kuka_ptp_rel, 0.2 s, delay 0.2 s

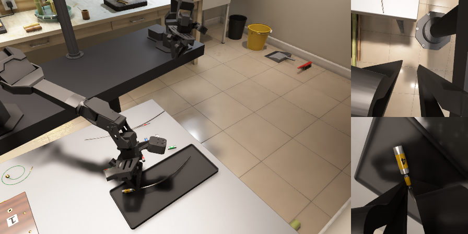R joints 25 52 54 -16 56 -16, 647 -245 33, 39 -7 -92, -67 66 -34, 5. L joints 38 8 97 12 71 109, 357 191 176, -5 -20 -98, -97 26 0, 21. Camera 1002 -445 659, -53 52 -67, 70 72 1

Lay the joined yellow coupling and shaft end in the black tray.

R: PTP_REL {A1 -0.01, A2 0.03, A3 0.03, A4 0.03, A5 -0.13, A6 0.19}
R: GRIP(0.6)
